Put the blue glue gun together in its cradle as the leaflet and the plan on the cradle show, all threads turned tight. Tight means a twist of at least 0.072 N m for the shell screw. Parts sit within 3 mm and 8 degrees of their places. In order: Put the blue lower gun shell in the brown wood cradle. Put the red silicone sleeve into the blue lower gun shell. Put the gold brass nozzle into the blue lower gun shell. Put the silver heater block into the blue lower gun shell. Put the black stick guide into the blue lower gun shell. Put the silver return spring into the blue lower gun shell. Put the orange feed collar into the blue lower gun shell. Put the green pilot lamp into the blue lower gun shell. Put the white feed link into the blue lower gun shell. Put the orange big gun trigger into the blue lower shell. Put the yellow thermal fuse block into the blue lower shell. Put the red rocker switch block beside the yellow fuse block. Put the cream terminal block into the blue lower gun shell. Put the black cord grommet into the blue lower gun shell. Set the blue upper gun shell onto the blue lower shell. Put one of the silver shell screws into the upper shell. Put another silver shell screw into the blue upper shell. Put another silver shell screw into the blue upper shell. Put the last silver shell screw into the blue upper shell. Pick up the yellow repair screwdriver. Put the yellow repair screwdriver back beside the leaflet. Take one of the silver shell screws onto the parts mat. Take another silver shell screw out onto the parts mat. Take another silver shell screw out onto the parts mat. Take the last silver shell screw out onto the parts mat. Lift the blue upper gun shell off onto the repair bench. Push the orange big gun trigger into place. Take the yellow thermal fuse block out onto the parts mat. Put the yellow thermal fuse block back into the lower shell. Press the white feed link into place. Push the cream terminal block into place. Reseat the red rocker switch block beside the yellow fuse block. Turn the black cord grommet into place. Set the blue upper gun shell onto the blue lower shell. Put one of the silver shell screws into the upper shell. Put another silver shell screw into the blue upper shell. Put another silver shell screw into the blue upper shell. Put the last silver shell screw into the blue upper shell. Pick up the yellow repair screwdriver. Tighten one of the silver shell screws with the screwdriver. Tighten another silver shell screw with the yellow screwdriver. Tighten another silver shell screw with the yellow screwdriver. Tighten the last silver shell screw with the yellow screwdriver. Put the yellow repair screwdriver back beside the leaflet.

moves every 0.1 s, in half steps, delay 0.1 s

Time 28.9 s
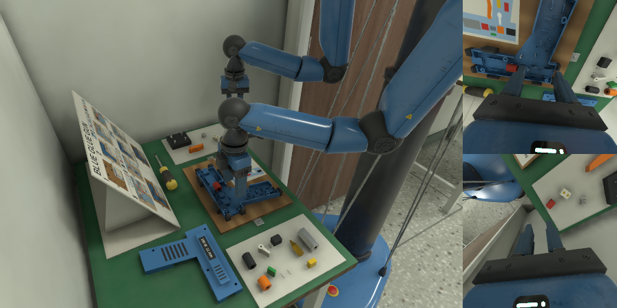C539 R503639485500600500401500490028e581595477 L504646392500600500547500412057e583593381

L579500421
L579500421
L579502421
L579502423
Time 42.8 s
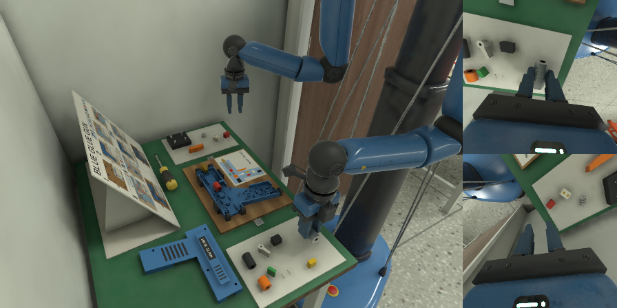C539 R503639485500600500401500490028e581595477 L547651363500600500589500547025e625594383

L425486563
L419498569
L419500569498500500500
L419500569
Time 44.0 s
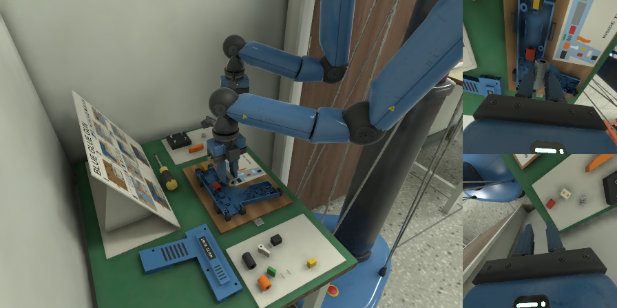C539 R503639485500600500401500490028e581594477 L495646406503600495588499547025e571588388

L450532542
L472540522
L492540506
L500524498
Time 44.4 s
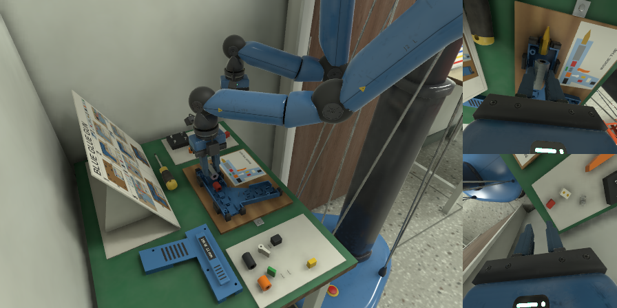C539 R503639485500600500401500490028e581594477 L484652416504600494588499547025e557579395

L502506498
hold
hold
hold
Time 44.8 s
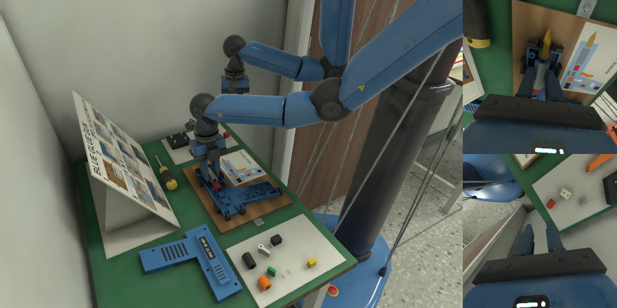C539 R503639485500600500401500490028e581594477 L484655416503600495588500547025e557579395

hold
hold
L500502498
L500504500
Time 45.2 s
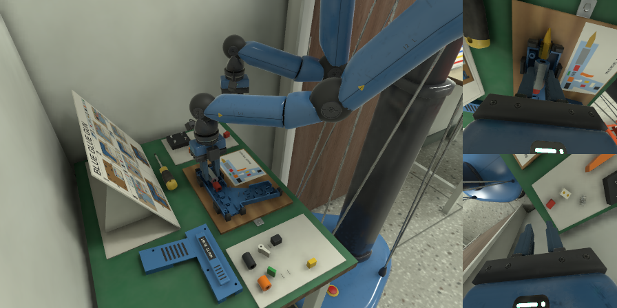C539 R503639485500600500401500490028e581594477 L484655416503600495588500547025e557579395

L500506500
L500506500
L500504502
L498500504
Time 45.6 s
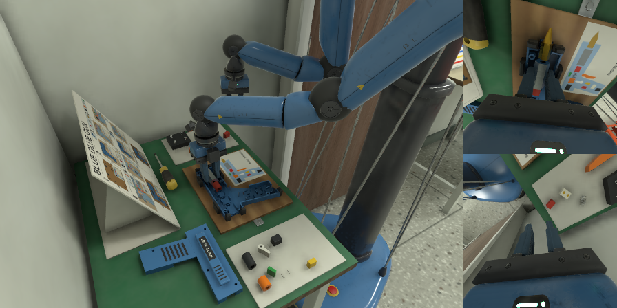C539 R503639485500600500401500490028e581594477 L484657416503600495588500547025e556579395

L498500502504500502500
L500500500506500504500
L500500500506500504500
L502502498506500504500
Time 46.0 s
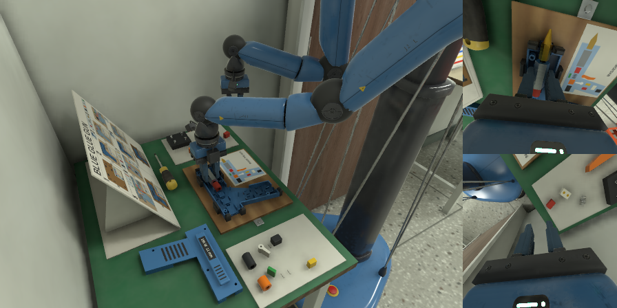C539 R503639485500600500401500490028e581595477 L484657416501600497588500547025e557579394

hold
hold
hold
L500500502500500500510
L500500502502500500505
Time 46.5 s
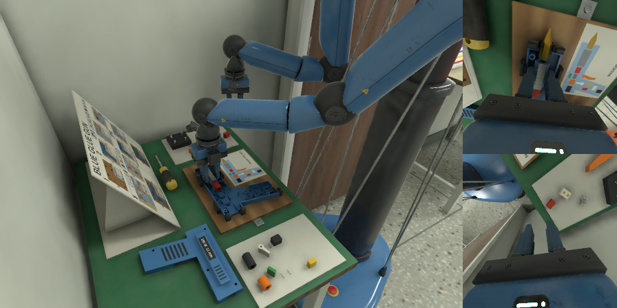C539 R503639485500600500401500490028e581594477 L484657416500600500588500547025e559581393

hold
hold
hold
hold
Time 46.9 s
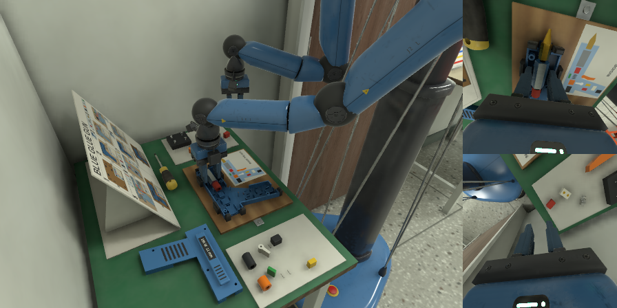C539 R503639485500600500401500490028e581594477 L484657416500600501588500547030e559581393

hold
hold
hold
L500498500
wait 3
L502476498
L504454494500504500515
L512450472498518500500
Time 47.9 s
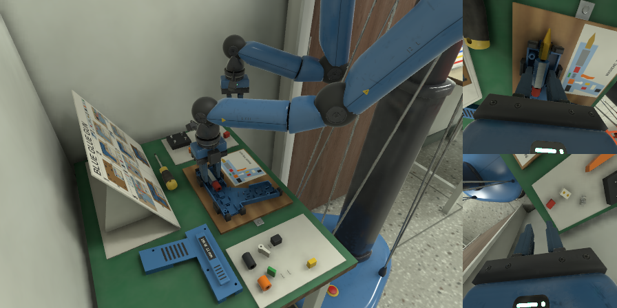C539 R503639485500600500401500490028e581595477 L484655416500600501588500547030e559581393

L520454448498536500500
L527474424500550500500
L533492410500558498500
L535500406500562498500
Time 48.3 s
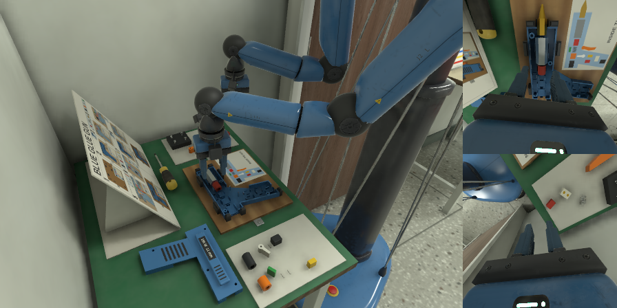C539 R503639485500600500401500490028e581594477 L488646406499600500597501524045e566586388

L535502406500564500500
L535502406500564500500
L535500408498562500500
L535500408498562500500
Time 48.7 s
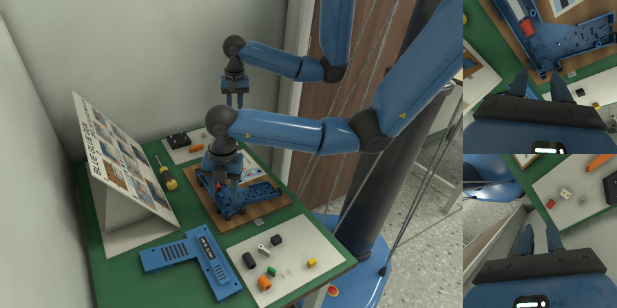C539 R503639485500600500401500490028e581595477 L496646384500600501597500476045e576590380

L535500406498564500500
L535500406498564500500
L535502408498562498500
L533506412500560498500
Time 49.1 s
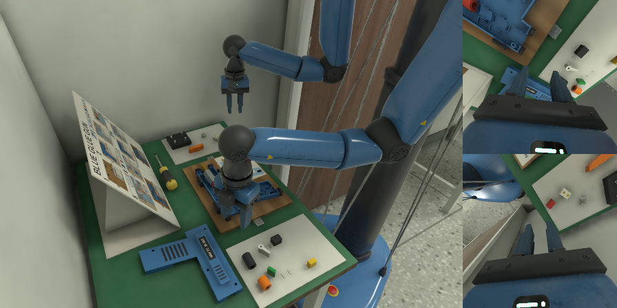C539 R503639485500600500401500490028e581594477 L504646364499600500575501433045e583593375

L529510422500554500500
L518522448498536500500
L508530478498516500500
L502520494
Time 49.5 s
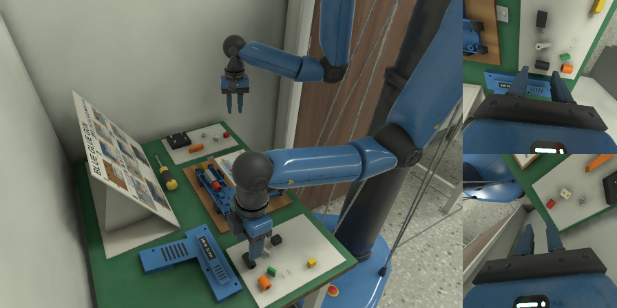C539 R503639485500600500401500490028e581594477 L510649347500600501544501410045e586593372

hold
hold
hold
hold
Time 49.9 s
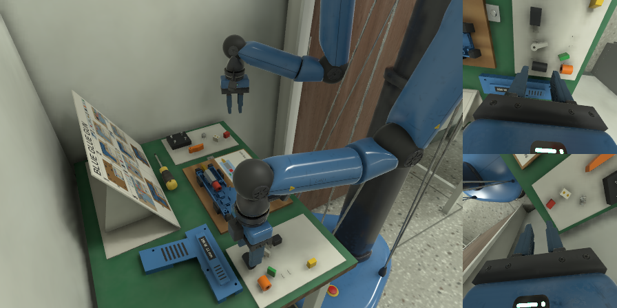C539 R503639485500600500401500490028e581594477 L511651347500600500543500410045e586593372

hold
hold
L500518502
L500534502
L500536502
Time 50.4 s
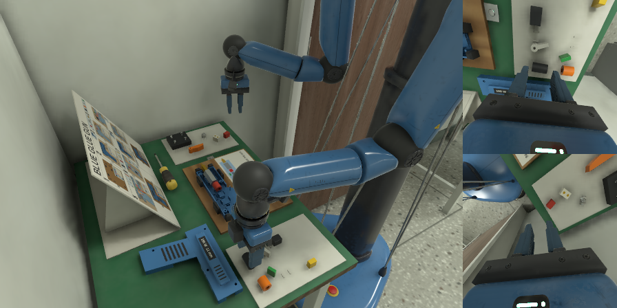C539 R503639485500600500401500490028e581594477 L511654347500600500543500410045e586593372

L500530500
L500518500
hold
hold
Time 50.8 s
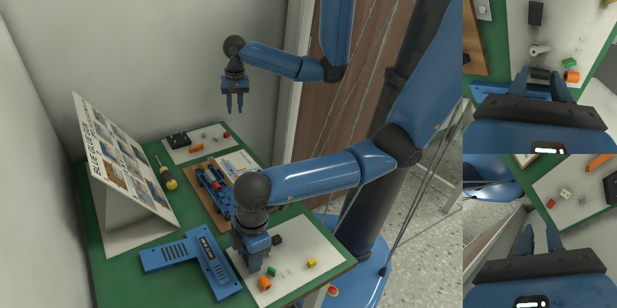C539 R503639485500600500401500490028e581594477 L510660347500600500543500410045e586593372

L502498500500500500480
hold
hold
hold
hold
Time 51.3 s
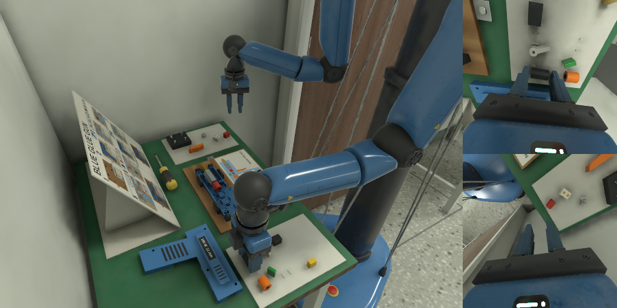C539 R503639485500600500401500490028e581594477 L511660347500600500543500410034e586593372

hold
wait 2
L500474500500500500490
L498446506
L492438528498500498500
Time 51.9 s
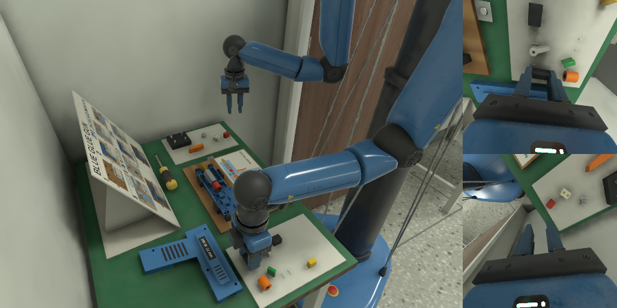C539 R503639485500600500401500490028e581595477 L511657347500600500543500410033e586593372

L487444556496498498500
L479466582494496498500
L475490598494496496500
L473500604494498496500
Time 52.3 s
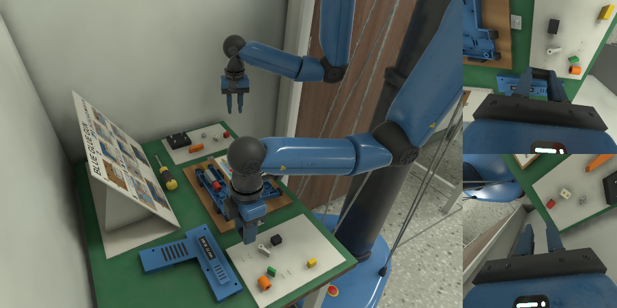C539 R503639485500600500401500490028e581594477 L508646358501600497544497410032e585593374

L471502602494498496500
L475512592496496496500
L481524576498496498500
L490536544
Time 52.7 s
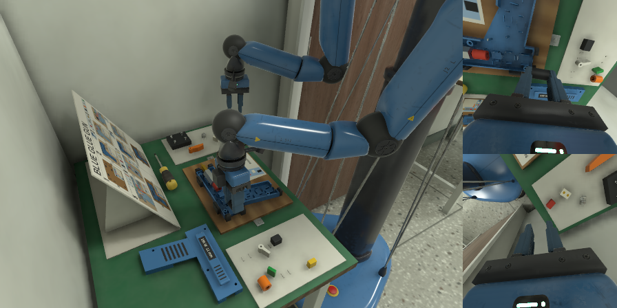C539 R503639485500600500401500490028e581594477 L501647380505600492546490412032e578591380

L496540516
L498524502
L500506498
hold
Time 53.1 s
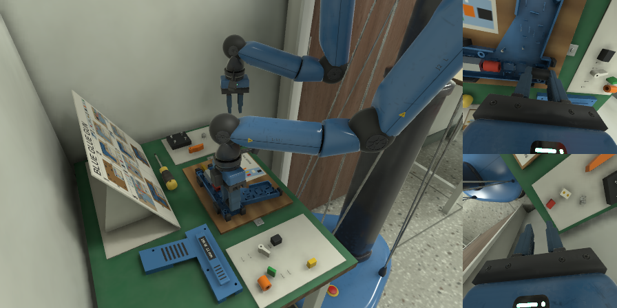C539 R503639485500600500401500490028e581594477 L500654387505600492547490412032e576591382

L500500500498500500500
hold
hold
hold
